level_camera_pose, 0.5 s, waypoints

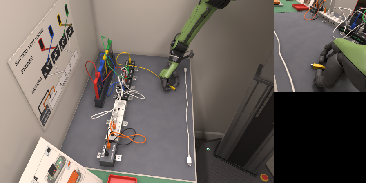R 173 828 798, 23 91 -36, -85 0 -53, 9, tips 18 28 106, 22 61 109, 6 43 70, -10 41 61. Base. Camera 824, 0 73 69, 100 0 0
R543707449523591464415500447009t500500500i500500500m500500500r500500500 B500500500

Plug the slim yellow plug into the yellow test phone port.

R544704450525590465418500443008t499502500i497499499m500501505r500499504
